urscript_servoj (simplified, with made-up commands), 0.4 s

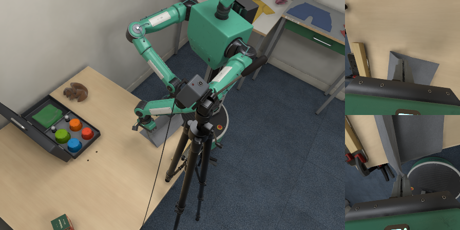R joints 88 0 -118 102 -100 44 94, 400 156 69, -7 32 -95, 18 -93 -33, 2. L joints 92 21 -125 77 -88 75 -113, 648 208 67, -7 32 -94, 18 -93 -33, 2. Torso joints 619. Base. Camera 1129 855 1418, -41 -42 -81, -81 58 11
right: servoj([1.5377, 0.0081, -2.0562, 1.7813, -1.7419, 0.7726, 1.6395])
right: rq_move(251)
left: servoj([1.6131, 0.3609, -2.1844, 1.3454, -1.5287, 1.3073, -1.9688])
left: rq_move(251)
set_torso([0.619])
set_base([0.000, 0.000, 0.0000])

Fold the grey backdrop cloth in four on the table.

right: servoj([1.4897, 0.1186, -2.0760, 1.8274, -1.8115, 0.6731, 1.6027])
right: rq_move(255)
left: servoj([1.5704, 0.2415, -2.2030, 1.2375, -1.5334, 1.3715, -1.9437])
left: rq_move(254)
set_base([0.000, 0.000, -0.0002])
